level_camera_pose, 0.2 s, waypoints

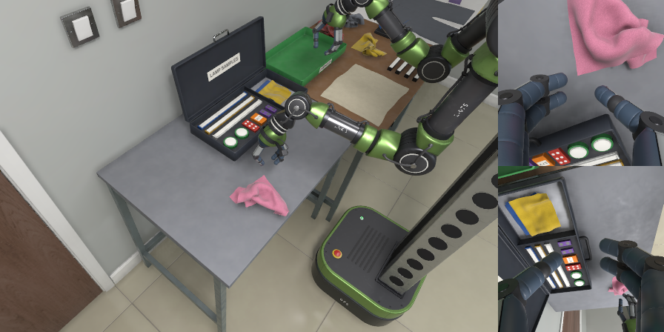R 320 666 1150, -18 97 -15, 70 2 -71, 41, tips 0 -29 146, 12 28 146, -12 28 147. L 113 838 717, 1 100 0, -94 1 -33, 30, tips 0 24 145, 12 -23 146, -12 -23 146. Base. Camera 1761, 4 77 63, 100 -5 0
R580666537482597485570502429041t500500500i500500500m500500500 L528710429501600500406501467030t500500500i500500500m500500500 B500500500

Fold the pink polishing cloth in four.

R591671531473593476568501427041 L528715431501600500408501460030
